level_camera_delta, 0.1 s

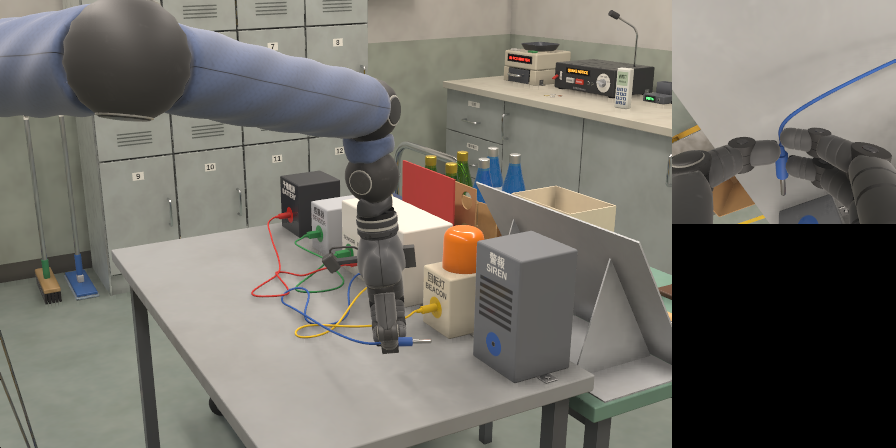R 73 551 1137, 10 99 0, 4 -1 100, 2, tips 0 -15 159, 15 5 160, -15 13 160. Camera 620, -1 30 95, 100 2 0

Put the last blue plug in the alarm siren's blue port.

R541498495500467499498t500509495i500493496m500492496
